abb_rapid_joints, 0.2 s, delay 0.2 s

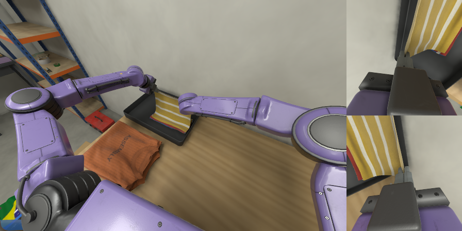R joints 119 -7 58 80 -94 -59 31, 612 128 1007, 75 14 -65, 66 -11 74, 5. L joints 121 64 55 95 -79 -52 -52, 649 359 1011, 63 -10 -77, -76 12 -64, 2. Torso joints 732. Base. Head 22 48. Camera 123 30 1446, 62 25 -74, 37 -93 0
T_ROB_R: MoveAbsJ [118.8,-7.3,57.5,80.1,-93.5,-59.1,31.2], vmax, fine, tool0;
T_ROB_R: g_MoveTo 5.3;
T_ROB_L: MoveAbsJ [121.2,64.3,54.8,94.9,-79.1,-52.3,-52.0], vmax, fine, tool0;
T_ROB_L: g_MoveTo 2.2;
Set_torso [731.7];
Set_base [0.0,0.0,0.0];
Set_head [21.9,47.9];

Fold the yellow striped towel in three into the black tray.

T_ROB_R: MoveAbsJ [113.4,-8.9,54.9,73.3,-97.5,-55.5,28.6], vmax, fine, tool0;
T_ROB_R: g_MoveTo 0.0;
T_ROB_L: MoveAbsJ [115.4,57.9,55.1,87.0,-78.7,-46.4,-54.9], vmax, fine, tool0;
T_ROB_L: g_MoveTo 4.6;
Set_torso [730.3];
Set_base [-0.1,0.0,0.0];
